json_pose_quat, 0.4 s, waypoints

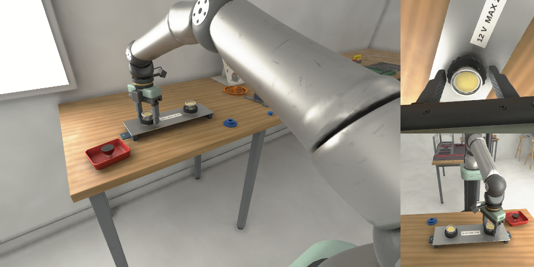R 744 -1 50, 0 0 -100, -90 -43 0, 67. Base. Camera 86 203 401, 71 -47 -53, -54 -84 2
{"arm": {"position": [0.744, -0.001, 0.050], "rotation": [0.001, -0.847, 0.532, 0.001], "gripper": 0.067}, "base": [0.000, 0.000, 0.000]}

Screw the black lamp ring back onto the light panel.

{"arm": {"position": [0.744, 0.000, 0.050], "rotation": [0.000, -0.977, 0.215, 0.001]}}
